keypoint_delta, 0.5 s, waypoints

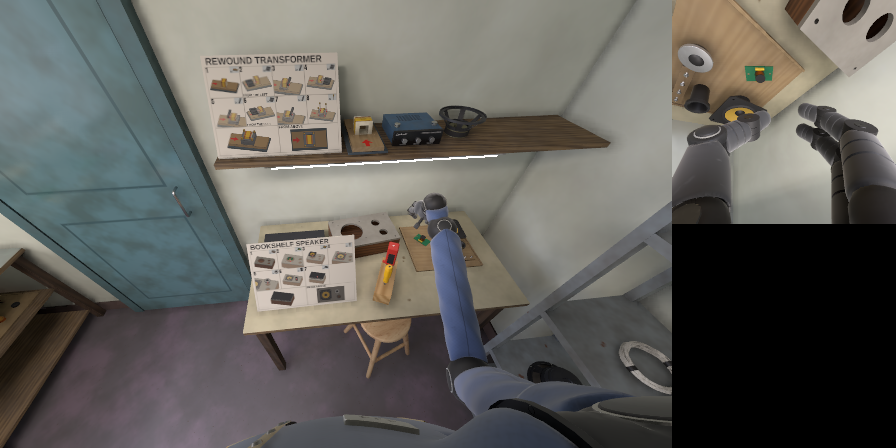R 389 748 776, 19 80 57, -73 -27 63, 35, tips 0 -29 176, 15 27 178, -15 28 178. Base. Head -5 45. Camera 1751, 0 71 70, 100 0 0

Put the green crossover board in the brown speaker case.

R577596617463533371461560388t500500500i500500500m500500500 B500500500
